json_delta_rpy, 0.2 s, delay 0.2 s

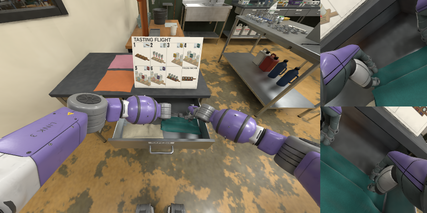R 545 -191 742, -1 0 -100, 100 0 -1, 11, tips 15 34 125, 21 60 125, 4 60 125, -12 61 122. L 559 -33 744, -1 0 -100, -100 0 1, 13, tips 15 -33 125, 21 -60 126, 4 -61 125, -13 -62 122. Base. Head 0 50. Camera 156 0 1330, 64 0 -77, 0 -100 0

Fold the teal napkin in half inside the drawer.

{"right": {"position": {"x": 0.0, "y": 0.0, "z": -3.5}, "grip": 0.13}, "left": {"position": {"x": -0.5, "y": 0.0, "z": -4.7}, "grip": 0.13}}
